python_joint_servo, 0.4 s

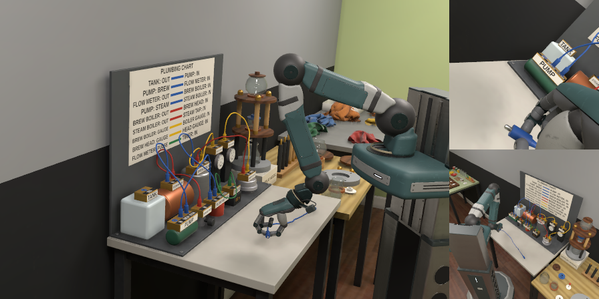R joints 19 64 141 -69 4, 394 -95 51, 14 0 -99, 92 -37 13, 1, tips 18 35 106, 19 56 107, 7 45 63. Torso joints 779. Base. Camera 965 1376 777, -26 -93 -27, -97 25 6
arm.servo_j([0.328, 1.110, 2.463, -1.210, 0.070])
arm.gripper.move(0.001)
arm.move_thumb(0.018, 0.035, 0.106)
arm.move_index(0.019, 0.056, 0.107)
arm.move_middle(0.007, 0.045, 0.063)
torso.move(0.779)
base.move(0.000, 0.000, 0.000)

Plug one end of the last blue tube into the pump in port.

arm.servo_j([0.185, 1.064, 2.421, -1.276, -0.259])
arm.move_thumb(0.021, 0.054, 0.094)
arm.move_index(0.022, 0.038, 0.095)
arm.move_middle(0.007, 0.045, 0.064)
